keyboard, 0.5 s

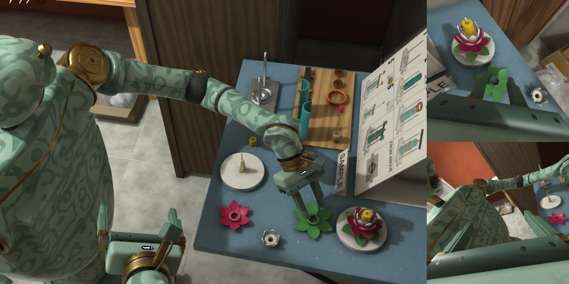R -178 723 396, -23 31 92, 91 40 9, 110. L 174 1036 567, 35 77 -53, -84 1 -55, 41. Camera 1946, -5 80 60, 100 7 0

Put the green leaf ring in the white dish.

L> d4 f8 s3
